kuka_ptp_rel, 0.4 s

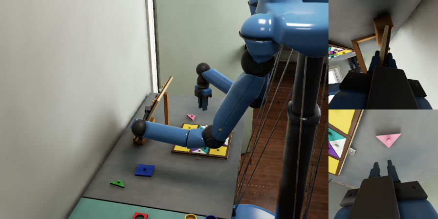R joints 24 -6 117 0 -112 -70, 364 -341 864, 0 0 -100, 72 -69 0, 25. L joints -3 18 77 57 -75 72, 601 4 914, 25 -83 -50, 88 -2 47, 22. Torso joints 706. Base. Camera 60 1460 1858, 25 -84 -48, -97 -26 -4

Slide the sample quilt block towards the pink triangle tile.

R: PTP_REL {A1 0.11, A2 0.04, A3 -0.08, A4 0.04, A5 0.03, A6 -0.10}
L: PTP_REL {A1 -3.39, A2 0.41, A3 -0.51, A4 -0.85, A5 2.86, A6 1.85}
L: GRIP(0.0)
